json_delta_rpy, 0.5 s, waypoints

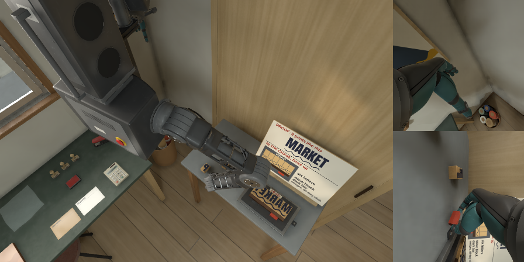R 201 -451 22, 22 -71 -67, 96 28 1, 20, tips 15 22 124, 15 71 125, 7 43 65, -10 41 58. L 496 301 526, 1 -1 -100, -49 -87 0, 96, tips 15 12 123, 21 -106 124, 4 -106 125, -13 -107 122. Base. Camera -300 -553 1300, 44 32 -84, 50 -86 -6

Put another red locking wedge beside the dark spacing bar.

{"right": {"position": {"x": -9.9, "y": -14.9, "z": 45.4}, "rotation": {"roll": 0.3, "pitch": -1.2, "yaw": -14.3}, "grip": 0.06, "thumb": {"thumb_x": 1.1, "thumb_y": 16.6, "thumb_z": -3.5}, "index": {"index_x": 1.1, "index_y": -16.8, "index_z": -3.9}, "middle": {"middle_x": 0.0, "middle_y": 1.0, "middle_z": -2.0}, "ring": {"ring_x": 0.0, "ring_y": 1.2, "ring_z": -1.5}}, "left": {"position": {"x": 0.2, "y": 0.0, "z": 0.2}}, "base": {"forward": -0.1, "left": -0.2, "turn_left": 0.0}}
